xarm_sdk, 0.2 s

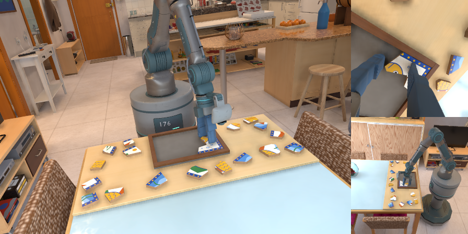R 511 115 788, 18 4 -98, 95 25 18, 58. Base. Camera 1309 -118 1295, -89 12 -43, 19 98 -11
arm.set_servo_cartesian([510.6, 115.3, 788.0, 169.4, 0.3, 104.9])
arm.set_gripper_position(543)
base.move(0.0, 0.0, 0.0)

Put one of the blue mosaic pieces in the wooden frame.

arm.set_servo_cartesian([509.9, 113.8, 787.8, 169.4, 0.3, 104.9])
arm.set_gripper_position(647)
